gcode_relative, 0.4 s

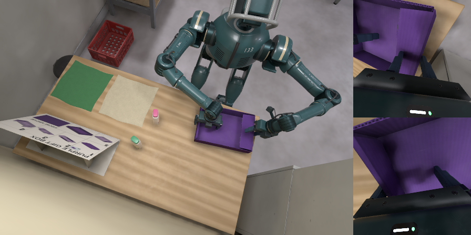R 468 -6 833, 0 2 -100, -10 99 2, 108. L 444 218 881, 5 -36 -93, -11 92 -37, 45. Base. Camera 867 -98 1883, -34 -6 -94, -32 94 5

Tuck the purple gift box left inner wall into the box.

T1 G91 G1 X0.0 Y0.0 Z0.0 A0.0 B0.0 C0.0 S108.5
T2 G91 G1 X0.3 Y-1.9 Z-4.8 A3.1 B0.3 C0.0 S41.9
